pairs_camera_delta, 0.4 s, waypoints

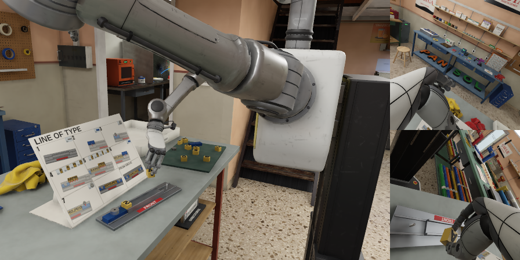R -165 148 1055, -35 92 18, 37 32 -87, 12, tips 15 31 133, 19 71 135, 7 48 68, -11 47 60. L -268 -281 777, -21 32 92, 95 -15 27, 104, tips 9 10 133, 25 -112 135, 6 -113 135, -11 -113 131. Base. Camera 542, 4 -96 -27

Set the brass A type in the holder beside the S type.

R: position x=-37 y=+35 z=-81 rotation rx=-1.4 ry=-23.5 rz=-7.4 grip=-12 thumb thumb_x=+4 thumb_y=+29 thumb_z=-11 index index_x=+3 index_y=-29 index_z=-12 middle middle_x=+0 middle_y=+0 middle_z=+0 ring ring_x=+0 ring_y=+0 ring_z=+0 | L: position x=+0 y=+0 z=-1 rotation rx=+0.1 ry=+0.1 rz=+0.0 | base forward=+0 left=+0 turn_left=+0.0
